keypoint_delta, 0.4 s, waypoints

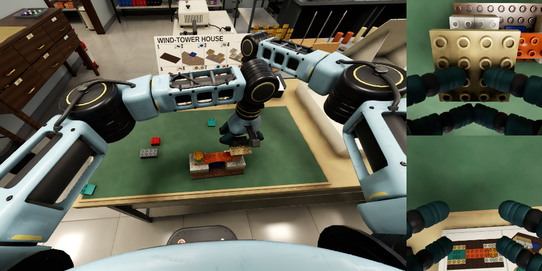R 161 435 500, 0 100 0, -100 0 0, 37, tips 19 -27 111, 19 26 111, -19 27 111, -19 -27 111. L 109 405 268, 0 100 0, -99 0 -11, 12, tips 19 14 108, 19 -14 108, -19 -6 107, -19 5 107. Base. Head -4 54. Camera 534, 0 81 59, 100 0 0

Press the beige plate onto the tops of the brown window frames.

R500500500495499500504499500t500500500i500500500m500500500r500500499 L500499499496501501505501502t500503500i500497500m500498500r500502500 B500500500
